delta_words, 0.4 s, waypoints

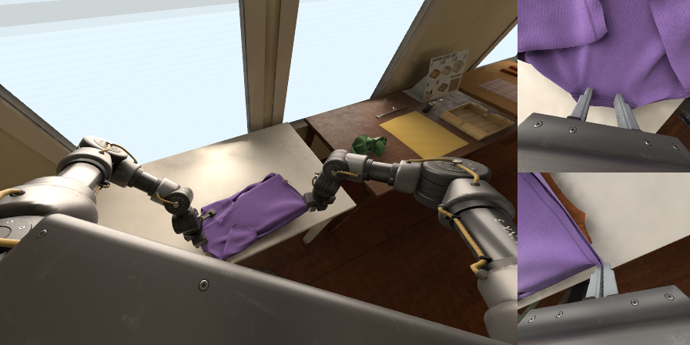R 233 703 310, 0 100 0, 99 0 17, 3. L -242 774 206, 0 100 0, 51 0 -86, 40. Base. Head 14 54. Camera 788, 0 81 58, 100 0 0

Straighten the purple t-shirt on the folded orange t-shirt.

R left 5 up 8 away 3 cw 9 open 1 L left 2 down 3 near 1 tipaway 0 B500500500
